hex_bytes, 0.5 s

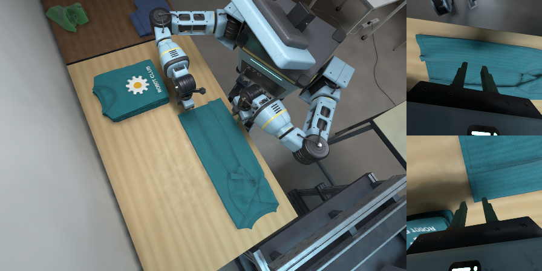R 12 915 473, 1 100 0, 46 0 -89, 35. L 276 880 411, -2 100 -4, 36 -3 -93, 32. Base. Camera 1005, 11 94 33, 99 -12 0

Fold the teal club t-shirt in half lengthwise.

7F4855924800800800AF47AF40F8928408566C6ACD800800800
